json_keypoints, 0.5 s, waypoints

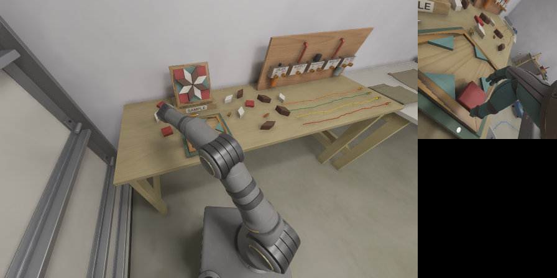R 480 253 925, 0 0 -100, 35 -94 0, 66, tips 13 0 105, 18 79 105, 3 79 105. Base. Camera 17 164 1459, 65 3 -76, 5 -100 0
{"arm": {"points": [480.6, 252.9, 1044.5, 465.3, 293.0, 924.5, 495.2, 212.1, 924.6], "thumb": [12.6, -0.1, 104.6], "index": [17.7, 78.5, 105.2], "middle": [3.3, 78.8, 105.5]}, "base": [0.0, 0.0, 0.000]}

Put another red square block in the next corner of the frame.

{"arm": {"points": [480.1, 251.8, 1045.7, 464.6, 292.2, 925.6, 494.7, 210.7, 925.7], "thumb": [12.6, -0.5, 104.6], "index": [17.7, 78.8, 105.1], "middle": [3.4, 79.1, 105.5]}, "base": [31.4, 28.2, 0.053]}
